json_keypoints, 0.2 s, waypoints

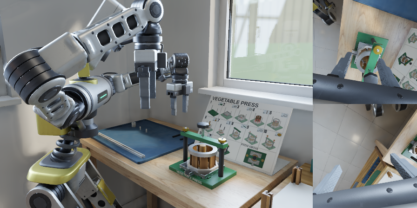R 330 -301 404, 0 0 -100, 0 100 0, 110. L 397 122 264, -1 0 -100, 65 76 0, 58. Base. Camera 421 -934 535, -11 97 -22, 99 11 -2
{"right": {"points": [330.0, -301.2, 524.1, 330.0, -366.2, 404.1, 329.9, -236.2, 404.1]}, "left": {"points": [398.3, 121.6, 383.9, 422.6, 151.5, 263.8, 372.3, 92.4, 264.0]}, "base": [0.0, 0.0, 0.000]}

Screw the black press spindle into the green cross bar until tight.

{"done": true}
